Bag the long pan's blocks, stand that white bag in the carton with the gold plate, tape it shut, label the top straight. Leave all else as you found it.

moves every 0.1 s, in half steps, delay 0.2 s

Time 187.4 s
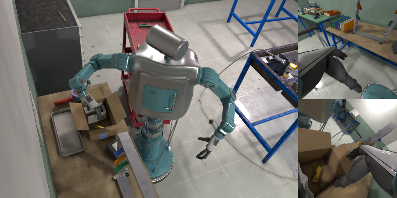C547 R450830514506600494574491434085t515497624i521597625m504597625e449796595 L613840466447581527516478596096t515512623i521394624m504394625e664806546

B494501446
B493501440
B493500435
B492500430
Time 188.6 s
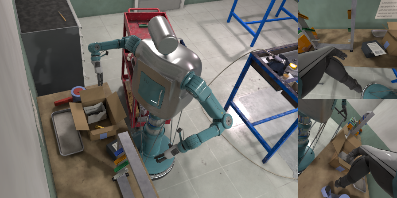C547 R452830591501600491521491403085t515497624i521597625m504597625e497796655 L556840456473581553569478569096t515512623i521394624m504394625e645806493

B492500427
B493500431
B493501436
B493501442
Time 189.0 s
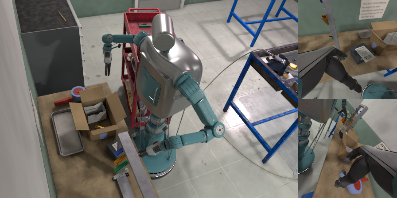C547 R465830617499600491498491400085t515497624i521597625m504597625e524796670 L535840462486581557583478551096t515512623i521394624m504394625e630806477

B494500448
B495500455
B496500462
B497500469
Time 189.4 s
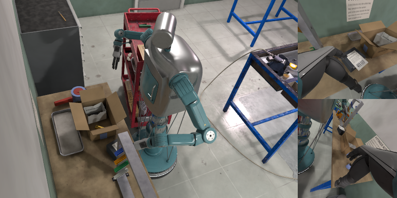C547 R480830636498600491479491403085t515497624i521597625m504597625e551796677 L519840470497581559591478534096t515512623i521394624m504394625e613806465

B497500477
B498500486
hold
hold
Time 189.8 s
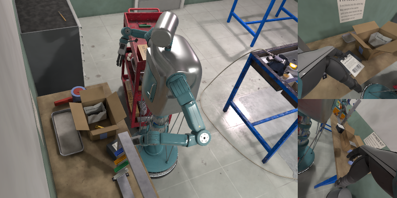C547 R487830642497600491472491404085t515497624i521597625m504597625e560796678 L514840474501581559594478528096t515512623i521394624m504394625e607806463

hold
hold
hold
R491500488498502499500t500505500i500495500m500495500 L497492500496504502500
R480500477500504497500t500511500i500490500m500490500 L493482500495510504500
